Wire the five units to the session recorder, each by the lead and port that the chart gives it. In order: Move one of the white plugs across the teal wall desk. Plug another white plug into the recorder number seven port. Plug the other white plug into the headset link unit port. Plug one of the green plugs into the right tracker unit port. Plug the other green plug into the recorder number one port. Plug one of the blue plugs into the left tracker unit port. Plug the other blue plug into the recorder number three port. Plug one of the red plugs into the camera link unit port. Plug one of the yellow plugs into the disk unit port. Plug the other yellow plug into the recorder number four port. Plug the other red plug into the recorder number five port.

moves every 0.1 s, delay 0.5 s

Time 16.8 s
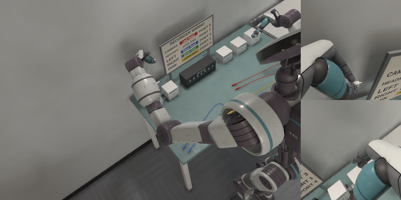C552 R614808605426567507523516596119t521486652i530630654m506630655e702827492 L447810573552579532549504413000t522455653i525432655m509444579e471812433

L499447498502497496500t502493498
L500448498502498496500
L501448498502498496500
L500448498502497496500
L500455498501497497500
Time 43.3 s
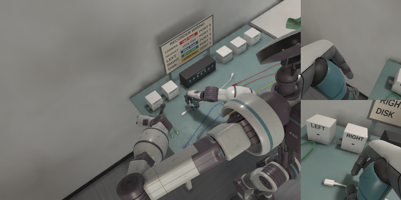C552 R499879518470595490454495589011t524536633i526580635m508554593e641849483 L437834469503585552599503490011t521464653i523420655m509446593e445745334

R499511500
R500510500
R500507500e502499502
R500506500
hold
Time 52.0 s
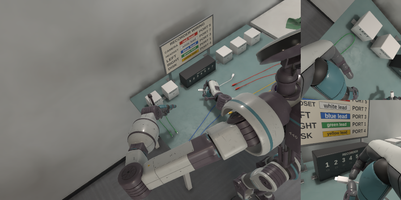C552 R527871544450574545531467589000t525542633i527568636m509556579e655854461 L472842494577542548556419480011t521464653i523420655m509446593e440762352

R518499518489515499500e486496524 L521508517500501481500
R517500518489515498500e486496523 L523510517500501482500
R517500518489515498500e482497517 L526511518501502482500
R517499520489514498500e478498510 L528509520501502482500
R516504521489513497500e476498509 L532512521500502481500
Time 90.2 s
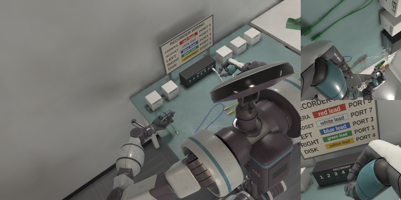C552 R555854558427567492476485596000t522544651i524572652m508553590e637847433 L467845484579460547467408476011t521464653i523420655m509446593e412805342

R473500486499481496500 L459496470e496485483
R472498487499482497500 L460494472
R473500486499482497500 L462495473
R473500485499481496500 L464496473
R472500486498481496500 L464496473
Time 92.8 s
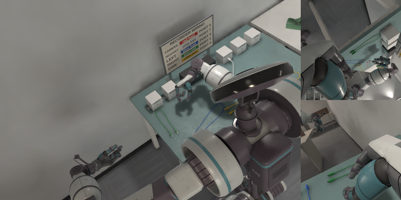C552 R491862518500562421400500500011t522536653i523580655m508554593e592831482 L392835430578459547467409476011t521464653i523420655m509446593e405783316

B495469551
B495466555
B495465557
B495465557
B496467555
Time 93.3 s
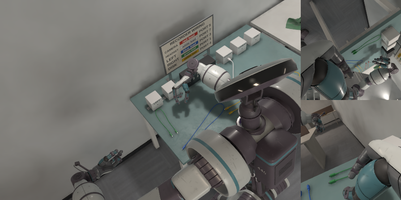C552 R487862516506562421400500493011t522536653i523580655m508554593e590831487 L394835420575459552468409473011t521464653i523420655m509446593e416783308

B496470550
B496474543
L499501500500500500500 B497479535
B498485525
B499492514
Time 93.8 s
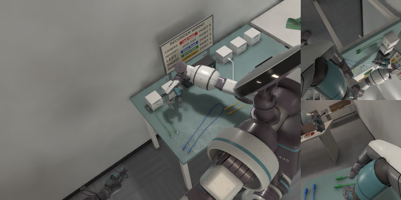C552 R476862507522562424404500472011t522536653i523580655m508554593e583831500 L405835395563459566475409468011t521464653i523420655m509446593e449783289

hold
hold
hold
hold
hold
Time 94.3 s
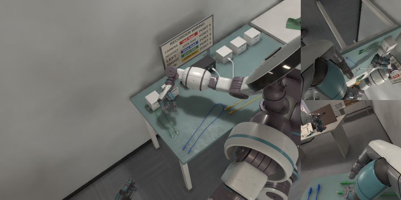C552 R469862500533562428409500458011t522536653i523580655m508554593e576831508 L415835378552459575480409464011t521464653i523420655m509446593e475783280

hold
hold
hold
R499503500
R499507500
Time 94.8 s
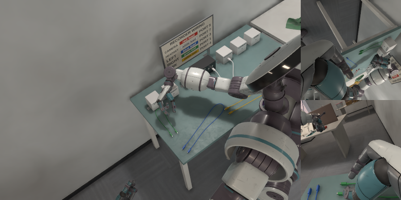C552 R468862499533562429409500458011t522536653i523580655m508554593e576831509 L415835377551459575480409464011t521464653i523420655m509446593e476783279

R499513500
R499517500
R498518499
R498518499
R498514500
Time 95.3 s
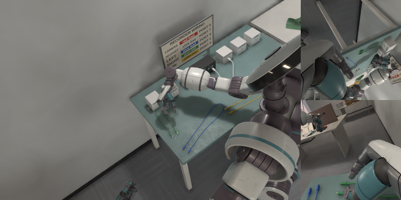C552 R468863499533562429409500458011t522536653i523580655m508554593e576831509 L416835377551459575480409464011t521464653i523420655m509446593e476783279

R499510501501499500500
hold
hold
hold
R501502495500501500500
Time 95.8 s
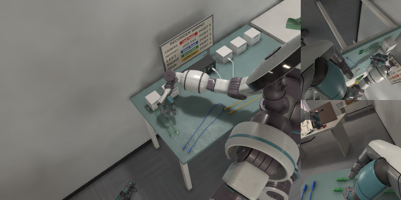C552 R468872499534561428409500457011t522536653i523580655m508554593e573832507 L416835377551459575480409464011t521464653i523420655m509446593e476783279

R503505490
R505508482500501500500
R506510476500501500500
R508512472500502499500
R508512473
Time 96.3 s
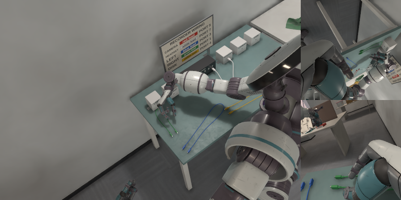C552 R467874499534562429410500457011t522536653i523580655m508554593e572831507 L416835377551459575480409464011t521464653i523420655m509446593e476783279

R506513479
R503513486500501501500
R502513493
R501513498
R500509500
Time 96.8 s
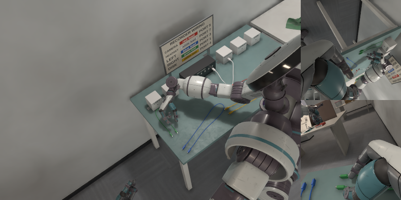C552 R470878489533562429409501459011t522536653i523580655m508554593e579837502 L416835377551459575480409464011t521464653i523420655m509446593e476783279

R500505500
R500503500
Rt499500500
hold
Rt498500500
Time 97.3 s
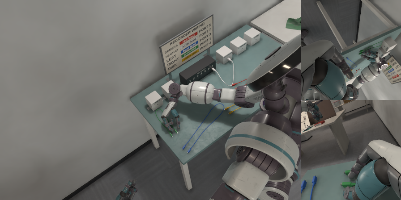C552 R472885482532562428408500460011t522536653i523580655m508554593e582840497 L416835377551459575480409464011t521464653i523420655m509446593e476783279

hold
R500499500t497500500
R500497499
R500497498t497500500
R500499498t499500500
R500502499t501500500
R500504499
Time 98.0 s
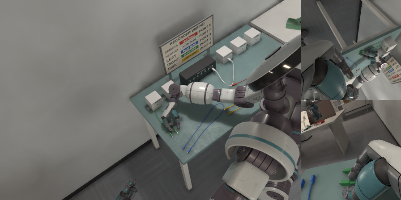C552 R472886482532562428408501460011t522536653i523580655m508554593e581840497 L416835377551459575480409464011t521464653i523420655m509446593e476783279

hold
hold
hold
Rt499502500i500498500
Rt499505500i501495500
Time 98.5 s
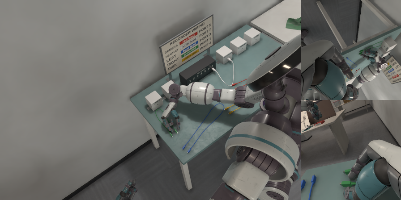C552 R472886482531562428408500460010t521536653i523580655m508554593e582840497 L416835377551459575480409464011t521464653i523420655m509446593e476783279

hold
Rt498505500i500495500
Rt498505500i500495500
Rt498506500i500495500
Rt498506499i501495500
hold
Rt498506498i501494498m500500499
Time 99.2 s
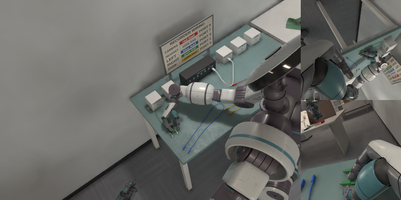C552 R472886482532562428408500460005t523540654i524575655m508554593e581840497 L416835377551459575480409464011t521464653i523420655m509446593e476783279

Rt499511497i502489496m500500496
R500501500t499515495i502486494
Ri502487495m500500496
Rt499516495i502486495m500500496
Rt499515495m500500496
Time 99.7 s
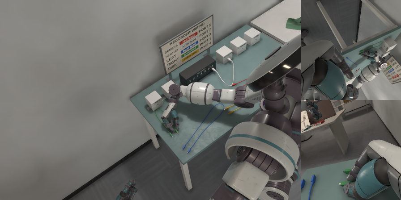C552 R472886482532562428408500460000t523544654i524571656m508554593e581840497 L416835377551459575480409464011t521464653i523420655m509446593e476783279

Rm500500496
hold
R500498500t499514495m500500496
R500495500
R500489500t500512497i502487496m500500496
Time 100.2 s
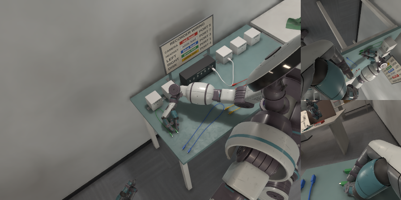C552 R472887482532562428408500460000t524546653i524570655m508554587e582840497 L416835377551459575480409464011t521464653i523420655m509446593e476783279

R500484500500499500500t499507498i501491497m500501497
R501481502502497501500t499506499i501493498
R501481504504495503500t500507498i502492498
R502482506506493505500t500507498i501493498
R503484507508490506500t500508497i501491497
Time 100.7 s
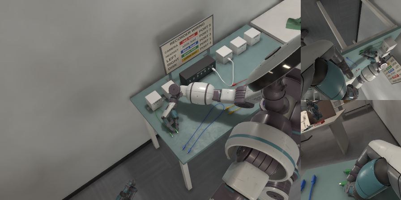C552 R472885482532562428408500460000t523546653i524570655m508554581e582840497 L416835377551459575480409464011t521464653i523420655m509446593e476783279

R504486508510489507500t500510497i501490496
R504487509511488507500t501511496i502489496
R504488509511487507500t500507498i501493498
R504487509511487508500t500508498i501492498
R504488510511487508500t500507498i501493498
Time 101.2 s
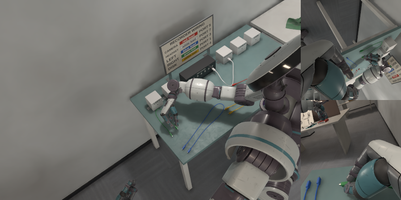C552 R472876483533568434411499454000t523545654i525570655m508555579e582839500 L416835377551459575480409464011t521464653i523420655m509446593e476783279

R504488509511487508500m500500501
R505488509511488507500t501507498
R505488509511488507500
R504491508511487508500
R505494508510487508500
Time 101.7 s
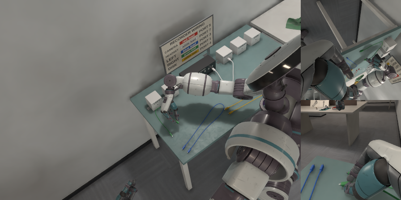C552 R475870489535584458424499435000t523545653i524570655m508555579e581834508 L416835377551459575480409464011t521464653i523420655m509446593e476783279

R505496507511488507500
R505498507511488507500
R505499507511487508500
R505500507511487508500
R505500507511487508500
